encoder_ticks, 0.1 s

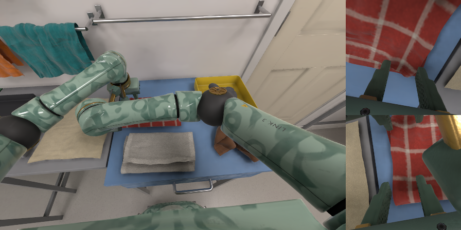R joints 80 -16 -93 77 72 -111 130, 480 164 840, 54 1 -84, 0 -100 -1, 37. L joints 70 27 -62 90 88 -113 -90, 586 146 837, 24 0 -97, -1 100 -1, 38. Torso joints 258. Base. Head -5 55. Camera 172 -6 1282, 57 -5 -82, -9 -100 0
2958,1864,996,2930,2872,787,3529,37,2844,2353,1341,3068,3048,764,1020,38,258,0,0,2048,1991,2675

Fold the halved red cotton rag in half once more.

2948,1865,987,2927,2860,797,3528,37,2836,2351,1340,3061,3033,776,1011,38,258,0,0,2048,1991,2675
